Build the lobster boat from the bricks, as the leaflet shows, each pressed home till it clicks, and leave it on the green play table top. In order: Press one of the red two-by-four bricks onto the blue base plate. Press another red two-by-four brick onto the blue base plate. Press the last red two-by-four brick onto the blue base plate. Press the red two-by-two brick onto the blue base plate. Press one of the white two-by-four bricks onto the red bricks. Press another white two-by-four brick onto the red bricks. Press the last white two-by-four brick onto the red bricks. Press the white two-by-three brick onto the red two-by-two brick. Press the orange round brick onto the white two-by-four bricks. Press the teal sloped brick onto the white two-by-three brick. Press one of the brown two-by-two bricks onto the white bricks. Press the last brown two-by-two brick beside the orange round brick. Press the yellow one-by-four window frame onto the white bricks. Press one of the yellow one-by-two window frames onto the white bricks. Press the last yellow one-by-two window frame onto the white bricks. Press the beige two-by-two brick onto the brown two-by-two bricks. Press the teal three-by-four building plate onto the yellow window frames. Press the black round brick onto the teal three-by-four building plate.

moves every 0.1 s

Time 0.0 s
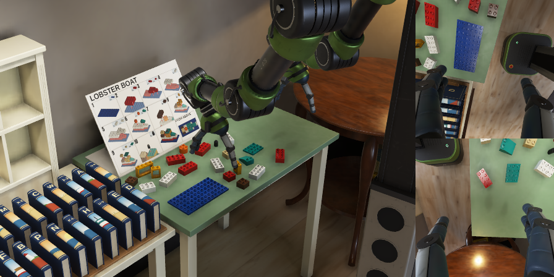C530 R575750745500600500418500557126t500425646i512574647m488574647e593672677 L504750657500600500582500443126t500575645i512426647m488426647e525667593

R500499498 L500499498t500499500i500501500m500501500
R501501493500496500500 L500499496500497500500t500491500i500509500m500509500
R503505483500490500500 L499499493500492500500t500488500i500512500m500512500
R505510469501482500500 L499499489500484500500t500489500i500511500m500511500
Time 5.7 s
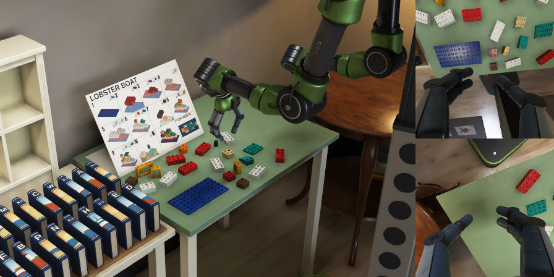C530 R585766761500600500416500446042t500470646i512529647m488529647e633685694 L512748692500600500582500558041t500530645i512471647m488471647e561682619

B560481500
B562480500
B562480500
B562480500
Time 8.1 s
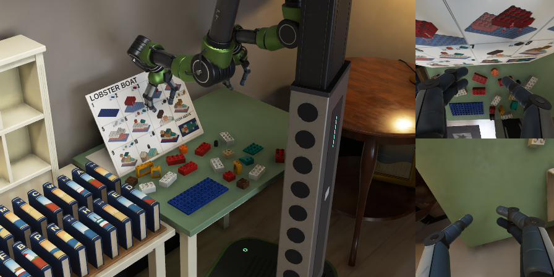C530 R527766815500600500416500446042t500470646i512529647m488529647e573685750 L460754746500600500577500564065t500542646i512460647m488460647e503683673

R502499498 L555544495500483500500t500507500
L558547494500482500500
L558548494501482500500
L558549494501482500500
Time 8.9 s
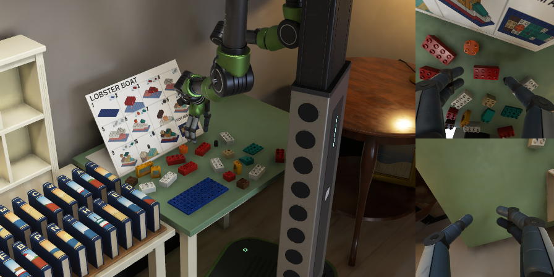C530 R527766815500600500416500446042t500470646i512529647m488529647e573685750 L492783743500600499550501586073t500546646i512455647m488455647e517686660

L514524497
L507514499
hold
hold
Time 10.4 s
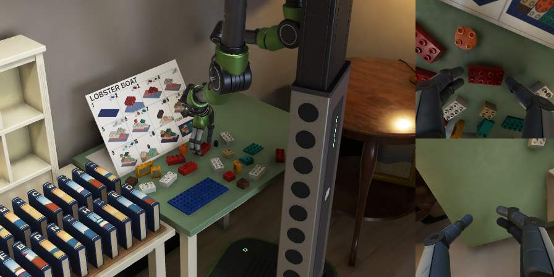C530 R527766815500600500416500446042t500470646i512529647m488529647e573685750 L495793742500600500548500588073t500546646i512455647m488455647e515685663

L500506500
hold
hold
Lt500496500i500504500m500504500
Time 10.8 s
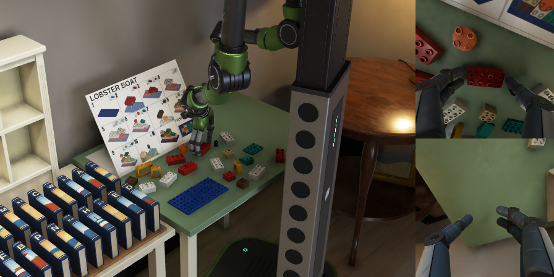C530 R527766815500600500416500446042t500470646i512529647m488529647e573685750 L495794742500600500548500588073t500546646i512455647m488455647e515685664

L501500499t500495500i500505500m500505500
Lt500495500i500505500m500505500
Lt500495500i500505500m500505500
Lt500495500i500505500m500505500
Lt500495500i500505500m500505500
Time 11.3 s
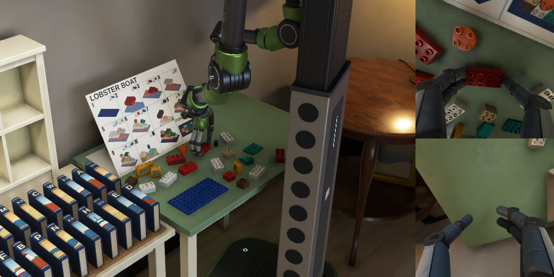C530 R527766815500600500416500446042t500470646i512529647m488529647e573685750 L495794742500600500548500588061t500539646i512462647m488462647e515685664

Lt500498500i500501500m500501500
Lt500495499i500503499m500503499
Lt500491498i500506499m500506499
Li500507499m500507499
Lt500491499i500508500m500508500
Li500508499m500508499
hold
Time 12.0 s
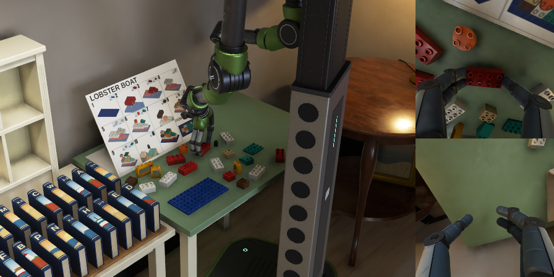C530 R527766815500600500416500446042t500470646i512529647m488529647e573685750 L495794742500600500548500588059t500538645i512462647m488462647e515685664

hold
L500488497500501500500
L498478492
L494471481500503501500
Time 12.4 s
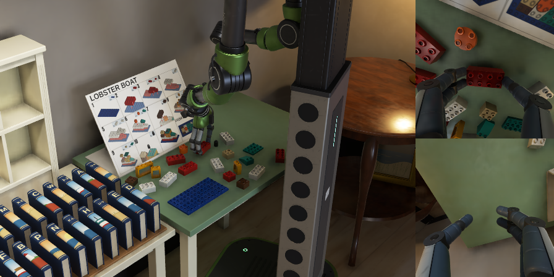C530 R527766815500600500416500446042t500470646i512529647m488529647e573685750 L495791741500600500548500588059t500538645i512462646m488462646e516686662

L490471468500505500500
L485476452500507500500
L481482440500508499500
L480488431499508499500
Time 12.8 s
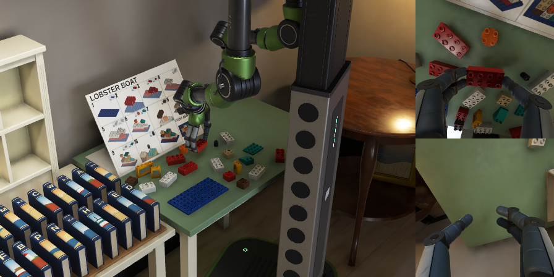C530 R527766815500600500416500446042t500470646i512529647m488529647e573685750 L491784729501600500554500584059t500538645i512462646m488462646e522685651

L480493427499508499500
L481497425499507500500
L481501425498507499500
L480506426498507496500
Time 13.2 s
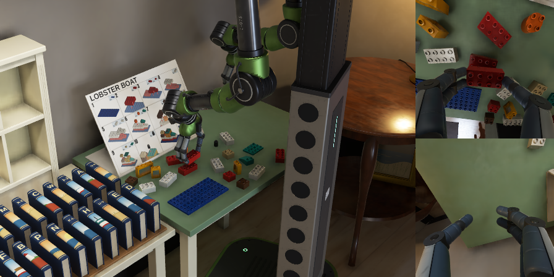C530 R527766815500600500416500446042t500470646i512529647m488529647e573685750 L484782707502600500560499580059t500538645i512462646m488462646e532684646

L479510427499508493500
L481512428500508490500
L485512429500507491500
L495509434500505498500
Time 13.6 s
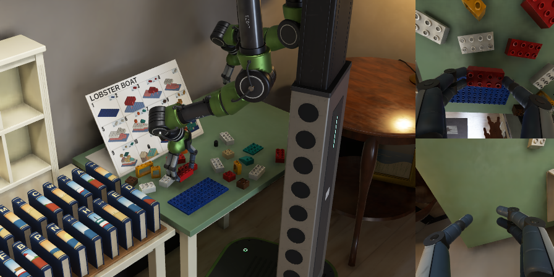C530 R527766815500600500416500446042t500470646i512529647m488529647e573685750 L479785685510600500566493575059t500538645i512462646m488462646e532684654

L505506441499503506500
L512508455498501511500
L513511469498500511500
L509511482498500508500
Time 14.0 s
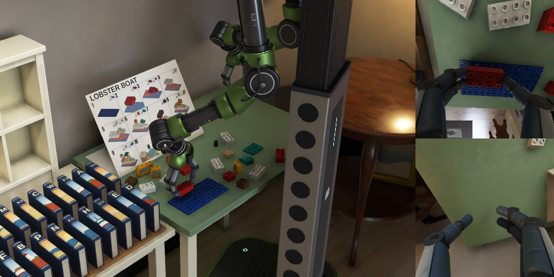C530 R527766815500600500416500446042t500470646i512529647m488529647e573685749 L480788669503600500568498574059t500538645i512462646m488462646e538683658

hold
L501504496
hold
hold
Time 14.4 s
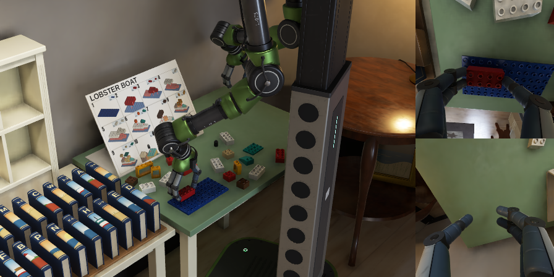C530 R527766815500600500416500446042t500470646i512529647m488529647e573685750 L481790667499600499568502574059t500538645i512462646m488462646e540683659

hold
hold
hold
hold
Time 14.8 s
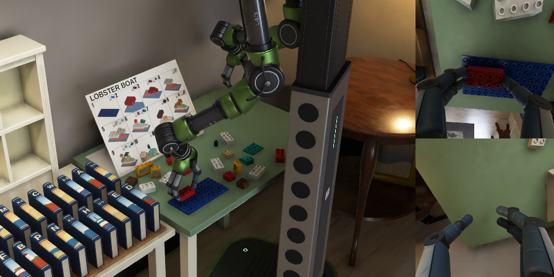C530 R527766815500600500416500446042t500470646i512529647m488529647e573685750 L481790667499600499568502573059t500538645i512462646m488462646e540683659

L501502499t500482497i500513498m500513498
L501503499t500471492i500522496m500522496
L501504499t500467489i500526494m500526494
L500503499t500467490i500527494m500528494
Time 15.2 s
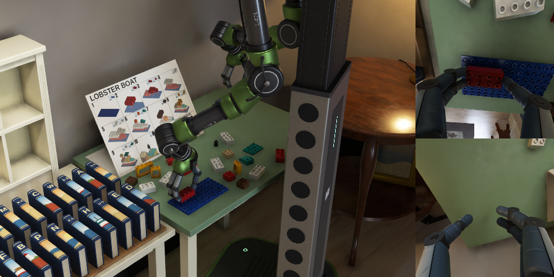C530 R527766815500600500416500446042t500470646i512529647m488529647e573685750 L482791667499600499568502574057t500536645i512462646m488462646e539683659

Lt500468490i500528494
hold
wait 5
L501500500500500499500
L501501500
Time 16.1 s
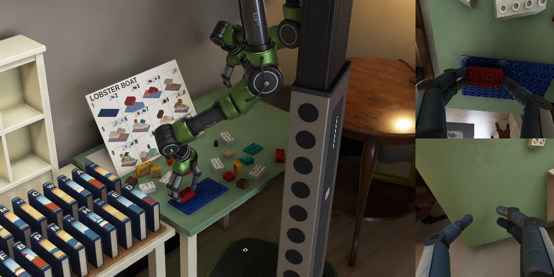C530 R527766815500600500416500446042t500470646i512529647m488529647e573685750 L481791667499600498568501574057t500536645i512462646m488462646e539683659

L501502500
L501503500
L501505500
L501507500
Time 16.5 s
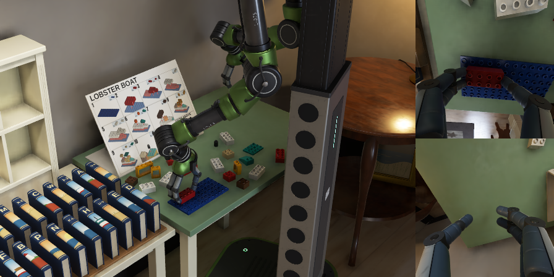C530 R527766815500600500416500446042t500470646i512529647m488529647e573685750 L482792667500600498568501574057t500536645i512462646m488462646e538683659

L502511500
L503515499
hold
L503512499
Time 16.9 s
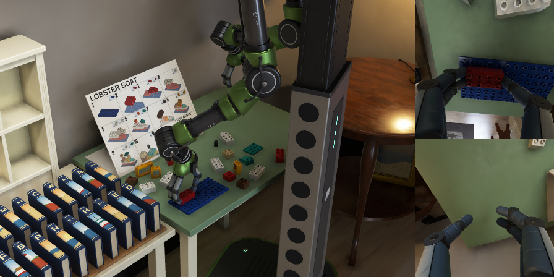C530 R527766815500600500416500446042t500470646i512529647m488529647e573685750 L482793667499600498568502574057t500536644i512462646m488462646e537683659

hold
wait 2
L501504499
L500497499t500476494i500521496m500521496
L500496499t500491499i500507500m500507500
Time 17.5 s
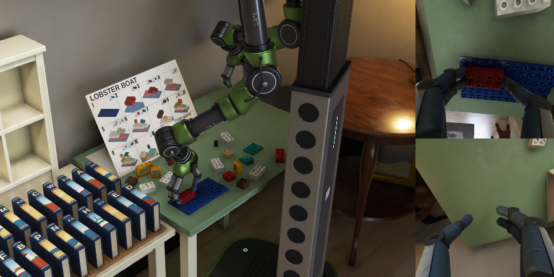C530 R527766815500600500416500446042t500470646i512529647m488529647e573685750 L482793667499600498568502574057t500536644i512462646m488462646e537684659

Lt500501500i500499500m500499500
Lt500502500i500498500m500498500
Lt500503500i500497500m500497500
Lt500503500i500496500m500496500
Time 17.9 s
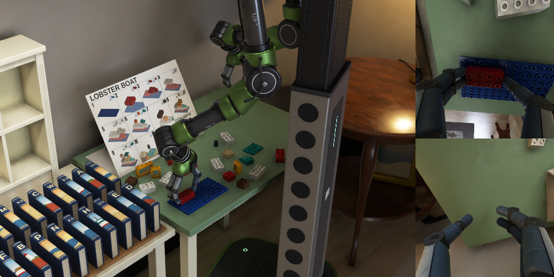C530 R527766815500600500416500446042t500470646i512529647m488529647e573685750 L481792667500600498568501573063t500539644i512459647m488459647e538684659

Lt500508501i500493500m500494500
Lt500507501i500496500m500496500
hold
hold
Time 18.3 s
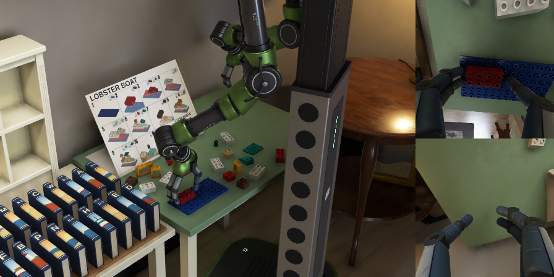C530 R527766815500600500416500446042t500470646i512529647m488529647e573685750 L482792667500600498568501574075t500547645i512454647m488455647e538683659

hold
hold
L498491500501501498500
L493484501502502496500
L484484504505503492500
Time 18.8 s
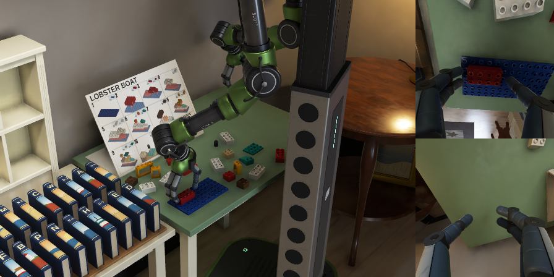C530 R527766815500600500416500446042t500470646i512529647m488529647e573685750 L481789667502600500569499573075t500547645i512454647m488455647e537684659

L475489508507505488500
L471495514508507488500
L473497521507508490500t500499500i500501500m500501500
L483494532503510498500
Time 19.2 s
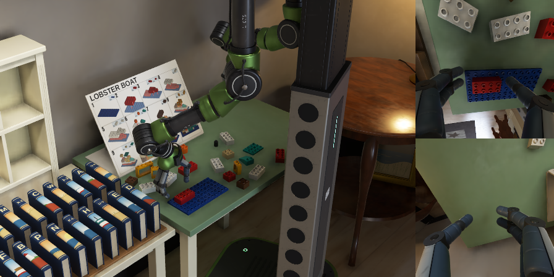C530 R527766815500600500416500446042t500470646i512529647m488529647e573685750 L473788672514599507573485567075t500547645i512455647m488455647e524685658

L495488543500511506500
L506481553497513512500
L512478561497514514500
L510481566498515511500
